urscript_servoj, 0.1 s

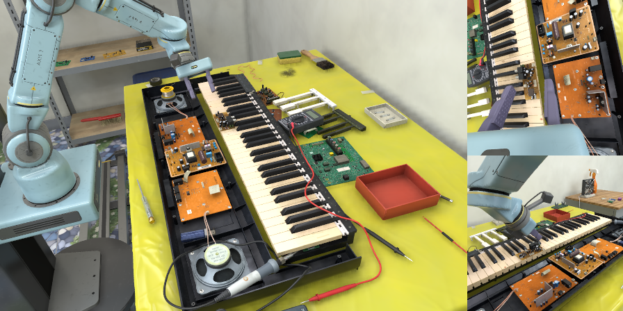R joints -14 23 1 105 -67 77 -69, 541 2 929, 11 -63 -77, -99 -1 -14, 50. Torso joints 376. Base. Camera 442 -951 1403, 16 78 -60, 96 -26 -9
servoj([-0.2522, 0.4086, 0.0159, 1.8257, -1.1699, 1.3368, -1.2117])
rq_move(78)
set_torso([0.376])
set_base([0.000, 0.000, 0.0000])

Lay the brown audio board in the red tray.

servoj([-0.2952, 0.5161, -0.0045, 1.7896, -1.2407, 1.3059, -1.0668])
